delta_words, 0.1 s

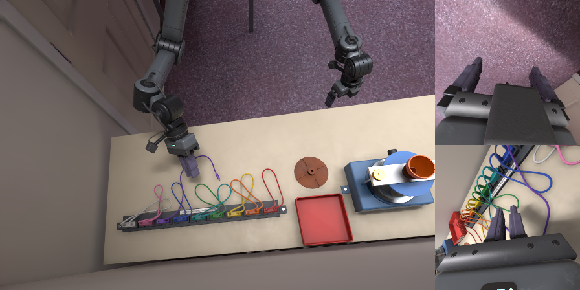R -176 791 217, 21 68 -70, -78 55 30, 14. L 374 1009 566, 0 100 0, -90 0 -44, 94. Base. Camera 1638, -12 93 35, 99 12 0

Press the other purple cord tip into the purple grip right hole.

R right 23 down 2 away 21 tipnear 7 ccw 20 tipleft 16 L right 0 tipaway 0 B500500500
